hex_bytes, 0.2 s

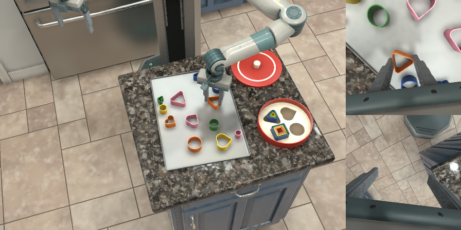R -479 1246 1242, 0 100 0, 94 0 -33, 128. L 89 1449 985, 0 100 0, -93 0 36, 50. Base. Camera 1481, -5 84 53, 100 6 0

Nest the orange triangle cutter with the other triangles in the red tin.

8008008008008008000007FC8028078008008009DA800800800
